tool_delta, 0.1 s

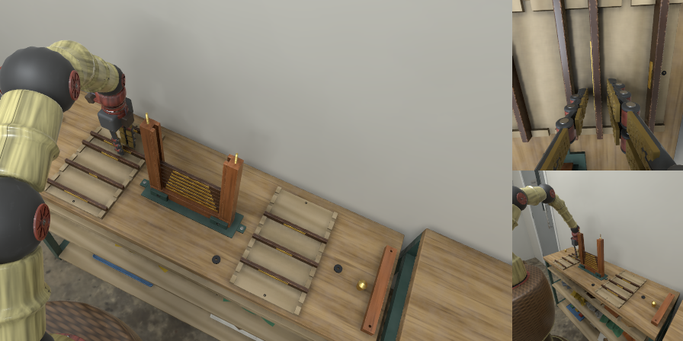R -282 1066 768, 0 100 0, 42 0 91, 27. Base. Camera 1103, 10 83 55, 99 -12 0

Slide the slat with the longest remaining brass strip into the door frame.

R500499504499500501473 B500500500
